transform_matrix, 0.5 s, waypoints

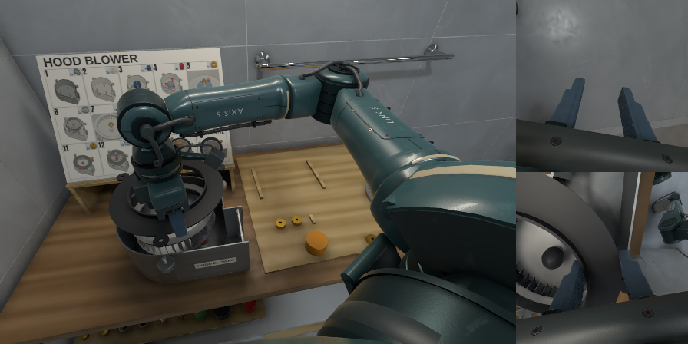R 403 -114 964, 0 1 -100, -97 23 0, 40. L -144 375 396, -42 -9 -90, -75 59 29, 41. Base. Head -40 40. Camera 95 -54 1313, 59 -49 -64, -64 -77 0
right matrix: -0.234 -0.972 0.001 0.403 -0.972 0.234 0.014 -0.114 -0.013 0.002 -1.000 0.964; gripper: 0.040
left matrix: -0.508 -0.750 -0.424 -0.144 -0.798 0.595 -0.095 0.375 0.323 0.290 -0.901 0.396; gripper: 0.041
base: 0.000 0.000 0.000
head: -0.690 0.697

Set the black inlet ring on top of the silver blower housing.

right matrix: -0.230 -0.973 0.011 0.389 -0.973 0.230 0.012 -0.105 -0.014 -0.008 -1.000 0.946; gripper: 0.028
